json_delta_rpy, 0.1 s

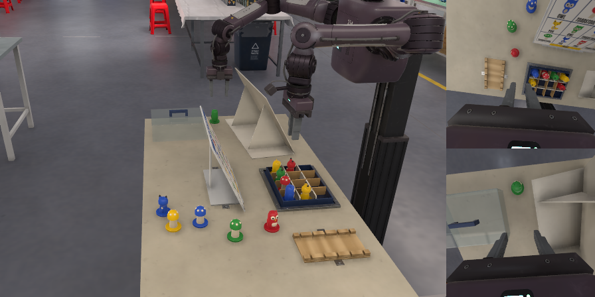R 543 -318 188, 0 1 -100, -100 3 0, 56. L 437 382 312, 0 -1 -100, 5 -100 1, 20. Base. Camera 847 1461 840, -16 -87 -46, -99 17 3

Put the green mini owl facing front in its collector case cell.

{"right": {"position": {"x": 0.6, "y": -24.9, "z": -6.9}, "rotation": {"roll": -0.2, "pitch": 0.0, "yaw": -4.0}}}
